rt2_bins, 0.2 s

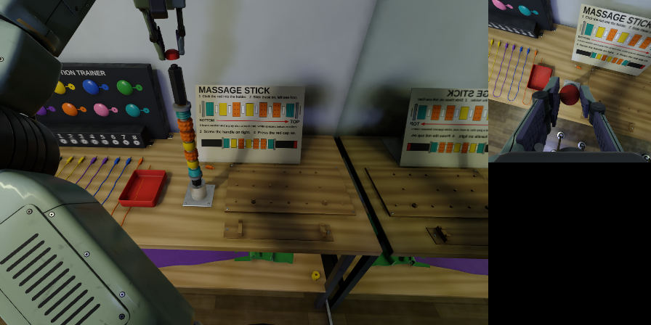R 729 276 483, 38 18 -91, 40 -92 -2, 28. Base. Head 11 42. Camera 238 17 624, 73 15 -67, 20 -98 0

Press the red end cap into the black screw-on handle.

0 128 128 121 128 128 128 254 128 128 128 128 128
